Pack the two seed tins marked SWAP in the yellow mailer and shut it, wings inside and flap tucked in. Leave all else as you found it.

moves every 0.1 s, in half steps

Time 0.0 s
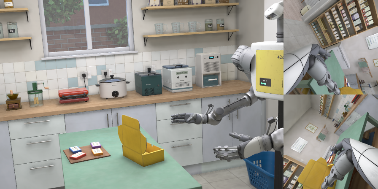C511 R551631751430491429428504570104t509490633i525612635m507613635r489613631e682602782 L579613583427498569565464567104t509510633i525388635m507387635r489387631e716624572

R502498501 L502498501
Ri499500500m500498500
Ri497500500m499479498r500489501
Ri494500500m498453484r499455493
Ri493500499m500443458r499438468
Rm501461455r500449443
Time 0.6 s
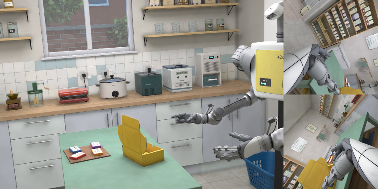C511 R551631751430491429428504570081t509490633i519612635m505562615r488565621e683602782 L579613583427498569565464567104t509510633i525388635m507387635r489387631e716624572

Rm502485469r500478451
Rr501496479
Rm500499493r501500494
Rr501501497
Rm500500497
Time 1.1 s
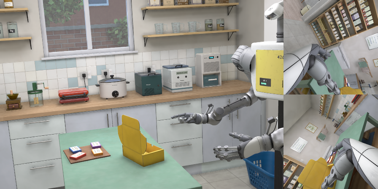C511 R551631751430491429428504570073t509490633i517612634m506547581r489543572e683602782 L579613583427498569565464567104t509510633i525388635m507387635r489387631e716624572

Li499500500m500502500
Li497500500m499521498r499511501
Li494500500m498547484r499545493
Li493500500m500557458r500562468
Lm501539455r501551444
